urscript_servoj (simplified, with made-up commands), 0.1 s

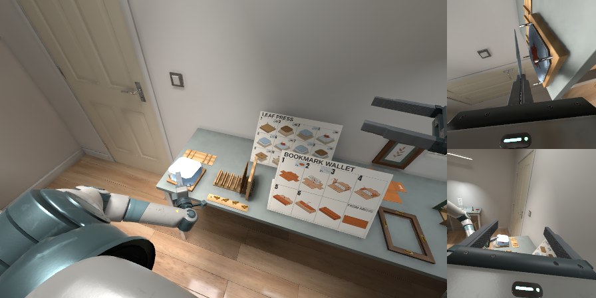R joints 47 16 -7 97 -83 83 -38, 658 -60 574, 11 99 -10, 99 -11 0, 128. L joints 11 49 -66 95 -43 -97 -151, 487 547 90, 62 78 -11, -15 -2 -99, 1. Torso joints 904. Base. Camera 125 45 833, 60 39 -70, 54 -84 0
right: servoj([0.8181, 0.2831, -0.1159, 1.6847, -1.4454, 1.4400, -0.6578])
right: rq_move(0)
left: servoj([0.1904, 0.8576, -1.1433, 1.6548, -0.7554, -1.6966, -2.6440])
left: rq_move(254)
set_torso([0.904])
set_base([0.000, 0.000, 0.0000])

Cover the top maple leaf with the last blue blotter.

left: servoj([0.1906, 0.8393, -1.1470, 1.6180, -0.7614, -1.6843, -2.6278])
left: rq_move(255)
set_base([0.000, 0.000, 0.0001])
